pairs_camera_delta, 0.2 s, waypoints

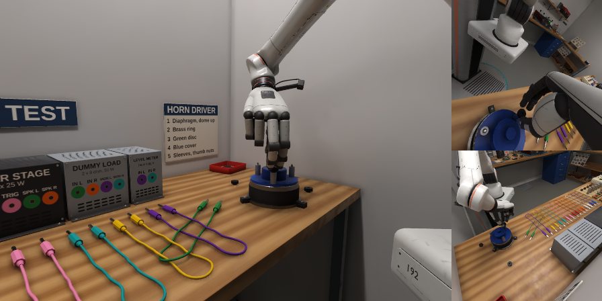R 124 24 642, -1 99 14, -3 14 -99, 22, tips 16 44 176, 33 86 177, 9 89 178, -14 61 80, -31 59 72. Base. Camera 1038, 0 -99 -14

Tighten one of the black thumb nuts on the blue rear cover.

position x=+9 y=-19 z=+8 rotation rx=-0.1 ry=-2.5 rz=-0.4 grip=+9 thumb thumb_x=+4 thumb_y=-5 thumb_z=+0 index index_x=+0 index_y=+5 index_z=+0 middle middle_x=+0 middle_y=+4 middle_z=+0 ring ring_x=+0 ring_y=-1 ring_z=+5 little little_x=+0 little_y=-1 little_z=+4 | base forward=+0 left=+0 turn_left=+0.0
